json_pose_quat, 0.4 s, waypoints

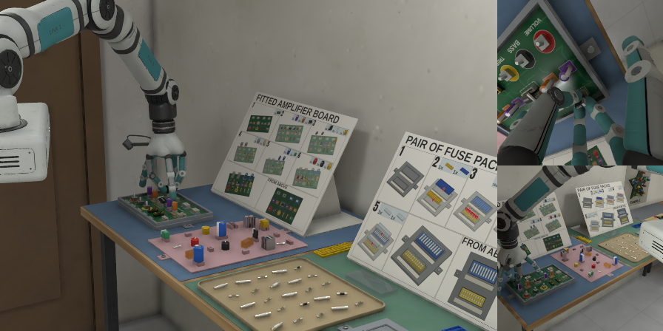R 446 542 31, 2 -7 -100, 94 33 0, 5, tips 0 -9 146, 89 -29 145, 6 9 148, -8 9 148, -89 -29 145. Base. Camera 214 -1444 650, 21 94 -27, 98 -22 0
{"arm": {"position": [0.446, 0.542, 0.031], "rotation": [0.029, 0.576, 0.816, -0.020], "gripper": 0.005, "thumb": [0.000, -0.009, 0.146], "index": [0.089, -0.029, 0.145], "middle": [0.006, 0.009, 0.148], "ring": [-0.008, 0.009, 0.148], "little": [-0.089, -0.029, 0.145]}, "base": [0.000, 0.000, 0.000]}

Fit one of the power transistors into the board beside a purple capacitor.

{"arm": {"position": [0.446, 0.541, 0.030], "rotation": [0.029, 0.576, 0.816, -0.021], "gripper": 0.013, "thumb": [0.000, -0.013, 0.145], "index": [0.091, -0.029, 0.144], "middle": [0.008, 0.013, 0.147], "ring": [-0.009, 0.013, 0.147], "little": [-0.091, -0.030, 0.144]}}
